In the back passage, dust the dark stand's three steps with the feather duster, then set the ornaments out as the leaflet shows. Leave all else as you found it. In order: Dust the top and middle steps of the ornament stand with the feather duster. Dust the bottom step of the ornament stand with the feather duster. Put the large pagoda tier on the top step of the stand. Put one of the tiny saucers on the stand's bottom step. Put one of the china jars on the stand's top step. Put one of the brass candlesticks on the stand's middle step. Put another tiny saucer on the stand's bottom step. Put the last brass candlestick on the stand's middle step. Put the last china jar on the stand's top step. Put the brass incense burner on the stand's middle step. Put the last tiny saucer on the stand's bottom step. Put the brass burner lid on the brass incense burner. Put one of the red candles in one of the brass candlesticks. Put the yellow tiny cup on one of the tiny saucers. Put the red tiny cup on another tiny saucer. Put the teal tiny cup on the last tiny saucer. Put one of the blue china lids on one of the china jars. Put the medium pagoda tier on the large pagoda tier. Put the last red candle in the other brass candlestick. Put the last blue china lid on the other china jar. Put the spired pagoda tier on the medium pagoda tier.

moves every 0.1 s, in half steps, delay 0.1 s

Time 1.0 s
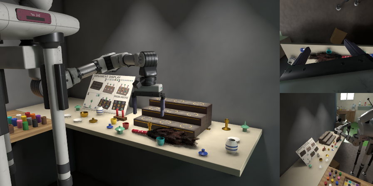C511 R505571490500600500407500536110e458519567

hold
B501498499
B502494496
B504488493
B506481489
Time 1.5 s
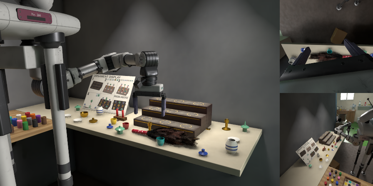C511 R508571488500600499407500537110e462519566

B507475485
B509470482
B510466479
B511463477
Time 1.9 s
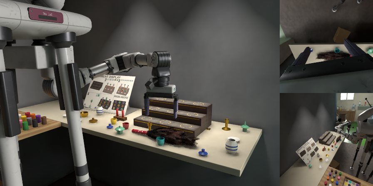C511 R522571480500600500409500541110e480519560

B512460476
B513458475
B513457474
B512458474
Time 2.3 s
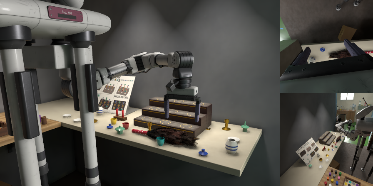C511 R542571468500600500412500548110e506519551

B512459475
B511461476
B511464478
B510468480
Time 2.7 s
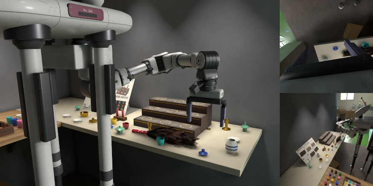C511 R561571454500600500416500554110e530519539

B508472483
B507478486
B505484490
B503490494
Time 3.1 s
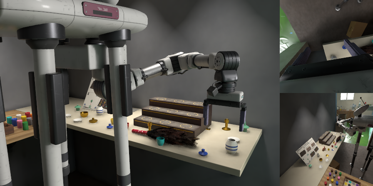C511 R571571445500600500418500558110e544519532

hold
hold
hold
hold
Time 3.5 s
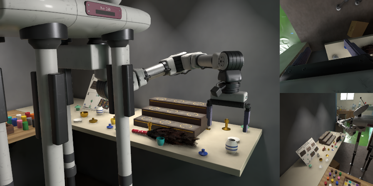C511 R572571444500600500418500558110e545519531

hold
R503492521498494500460
R501484548496488499460
R488486573494480499460
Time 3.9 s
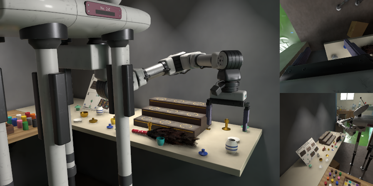C511 R572570447500600499417501555110e545519533

R473492590492474500500
R463498598490472500460
R457504597490470500460
R452508593490468500468
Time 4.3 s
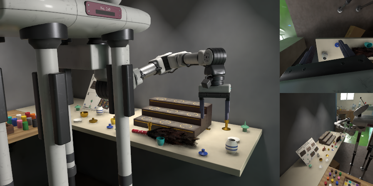C511 R565569469502600491407505536070e527521556

R450510593488468497500
R448512592488466497500
R447514590488466499500
R445516587490466500500e372546559
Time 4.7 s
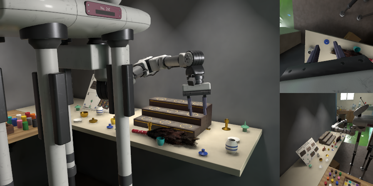C511 R554571488508598484401510512045e502527573

R445518587490464500500e362548548
R446520585488464499500
R446520585488464499500
R444520583488466499500
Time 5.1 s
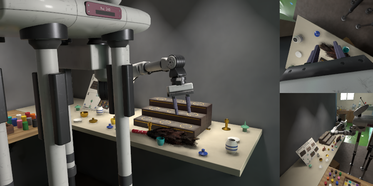C511 R542575506514597478402511484045e471538581

R444522583488466499500
R442526583490464500500
R440528582490464500500
R439528582488466499500
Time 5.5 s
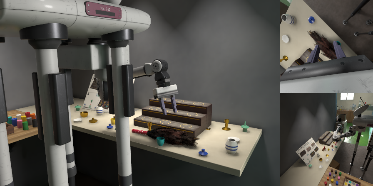C511 R530580524521594474409509459045e438550576

R439530582488466499500
R437534579490466500500
R436538577490466500500
R436542575490466498500
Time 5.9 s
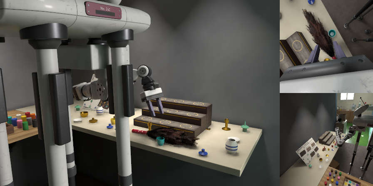C511 R516587540530591472423506437045e413561560

R435546570490468498500e425550411
R434552560492472500500
R434558550492474500500
R447554532494478500500
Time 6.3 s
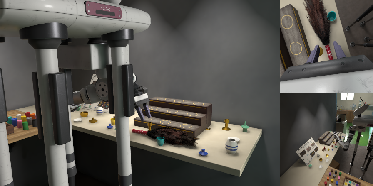C511 R502598553537589473438502422045e398571541

R463544516496484501500
R482526506
hold
R500500500500500500500
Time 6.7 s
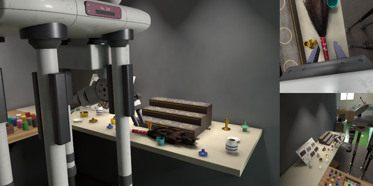C511 R497605556539588474444500417045e395574533

hold
R500502500
R502518507
R505534514500502500500
R506546516500504500500
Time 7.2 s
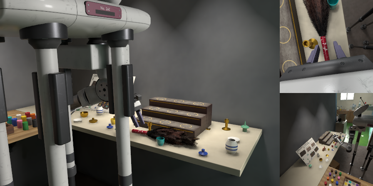C511 R498608557539588473443500418045e396575533

R505550514500504500500
R502544507
R501534502502500500460e504520491
R500520502502500500460
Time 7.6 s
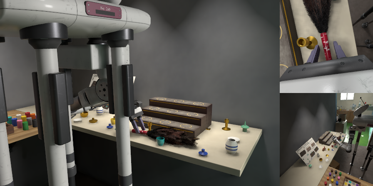C511 R499617559538588473442500419045e397579533

R500510500500500500460
hold
R500500500500500500466
hold
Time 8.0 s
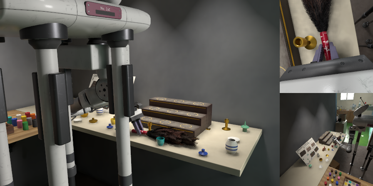C511 R499619559538588473442500419017e397580532

hold
hold
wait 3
R500474500
R501448502
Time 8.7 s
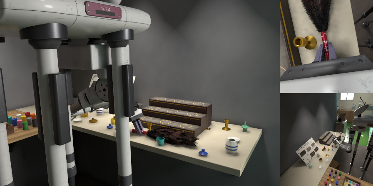C511 R499618559538588473442500419015e397579532

R504428507501496504500
R511418515504492509500
R517406525506488516500
R521400530508486518500
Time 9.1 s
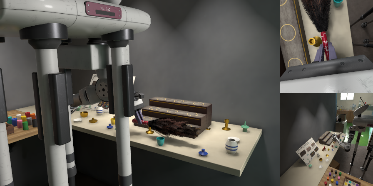C511 R500599562533592477446499416015e399567543

R529398534507484520500
R530400536507482520500
R534400537509482523500
R538402536509482523500
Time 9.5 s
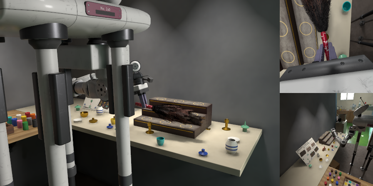C511 R506581568522596485456496410015e406551556

R544404538509482523500
R548408541509482523500e578368534
R551410542511482523500e585370523
R554412540511482523500e595390517
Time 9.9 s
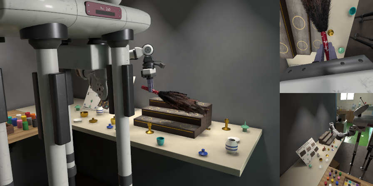C511 R516558578504600494471496404015e427519568

R560416542509484521500
R564418543509484521500
R569424538509484521500
R574430533510486519500
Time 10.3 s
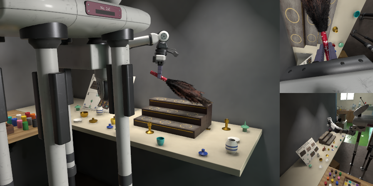C511 R530540586488599500483498401015e450502570

R566450523507488514500
R550472513506492510500
R520512509503496505500
R497544512
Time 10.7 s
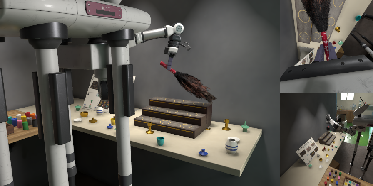C511 R541534589480598503490501401015e466497570

R480564516
R472566520
R457544531
R439518545
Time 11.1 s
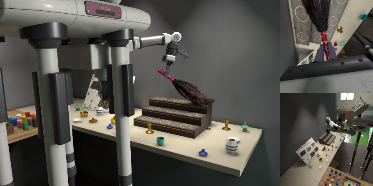C511 R535547594480598502490500401015e459503572

R422502557
R412500563
R409500566
R409500568
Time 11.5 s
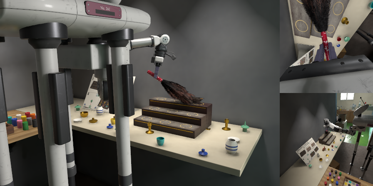C511 R517547607481598502490500401015e446505571

R407500568
R407500566
R409500566
R409500568
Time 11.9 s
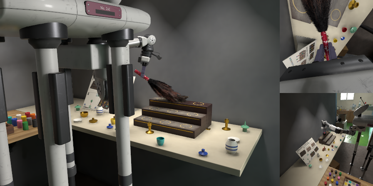C511 R497547621481598502490500401015e436507568

R409500568
R409498566501500502500
R407498566
R410500564
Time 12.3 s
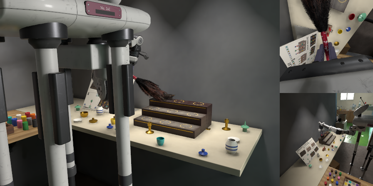C511 R478547635480598502490500401015e432508567

R420500556
R430498540
R437490505
R440484467
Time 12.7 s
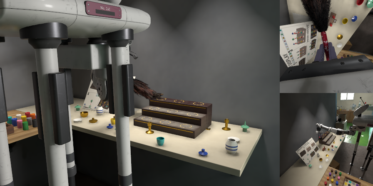C511 R462546643480598502490500401015e429509566

R439476439500500500500
R442476428
R475482428
R517490430
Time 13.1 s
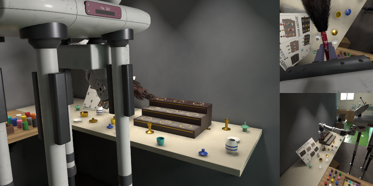C511 R452542629480598503490501401015e414506554

R559496430
R583500432
R593502432
R595504433
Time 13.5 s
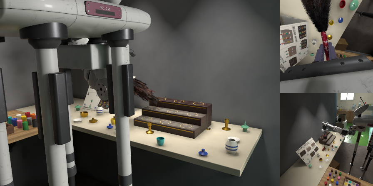C511 R467542615479598503490501401015e414503553

R595504433
R593504434
R593502434
R593504434e541500527
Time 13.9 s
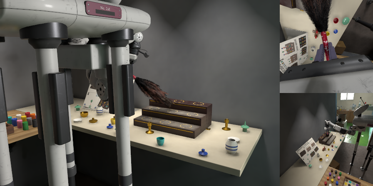C511 R484542602479598503490501401015e419501555

R593504434e546502530
R593504434e551496527
R593502434
R591502432
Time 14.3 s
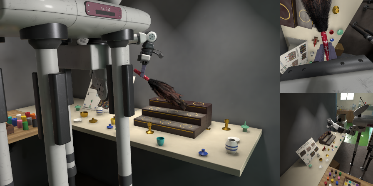C511 R506543587479598503490500401015e432499562

R591502434
R588504437
R575504447e562496517
R555502460e547506518
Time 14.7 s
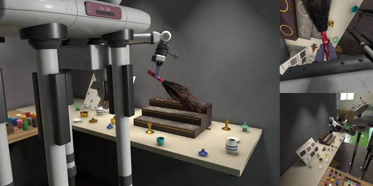C511 R523544575479598503490500401015e443496565

R528500480
R508500494500500498500
R500500500
hold
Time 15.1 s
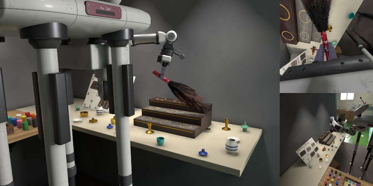C511 R528544571480598503490501401015e450497567

hold
hold
R492526506
R485552511
R480566516
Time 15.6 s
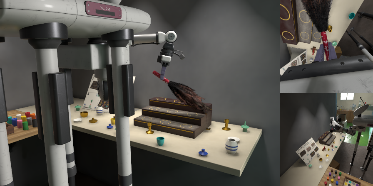C511 R527548572480598503490501401015e448499568

R472562520
R454542534
R435516548
R417502560
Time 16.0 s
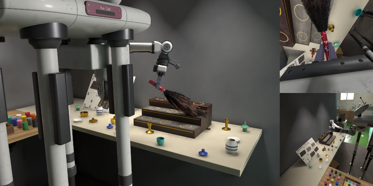C511 R521558576480598503490501401015e443504569

R407500566500500502500
R405500569
R405500569
R405500569
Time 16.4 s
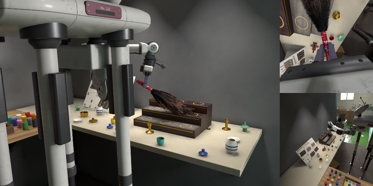C511 R500558591481598502490500401015e424508562

R407500570
R407500570
R405500569
R405500569
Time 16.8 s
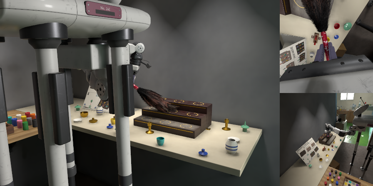C511 R480558606481598502490500401015e414511557

R405500569
R407500570
R410500564
R423498545
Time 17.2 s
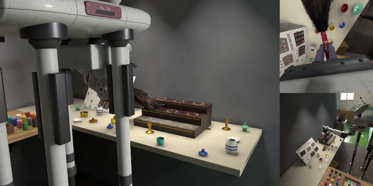C511 R460558620481598502490500401015e409514554

R437494521
R438486483
R434478449
R442474428
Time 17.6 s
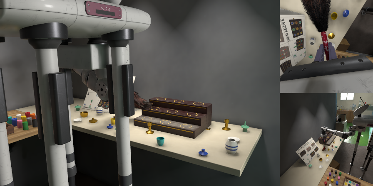C511 R445557622480598503490501401015e402513546

R459478424
R506488427
R553496429
R585502430
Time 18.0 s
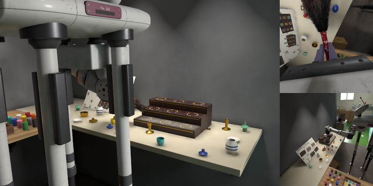C511 R441553606480598503490501401015e396510536

R593502430
R597502431
R597504431
R597504431
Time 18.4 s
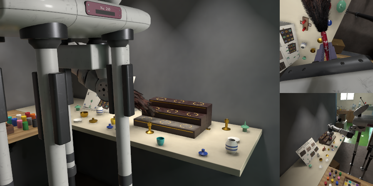C511 R461553592479598503490501401015e400507539

R597504431
R598504429e544494546
R598504429e550502556
R597502431e560500558
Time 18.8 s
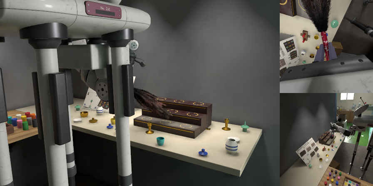C511 R481554577479598503490501401015e409504549

R597502431
R597504431
R595504433
R585508439e583500549
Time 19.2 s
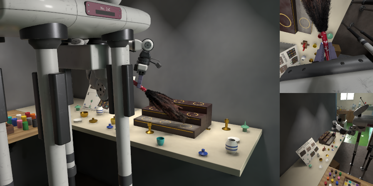C511 R499555564479598503490501401015e421501557

R570514449e572520549
R539538475
R505560497
R482562514
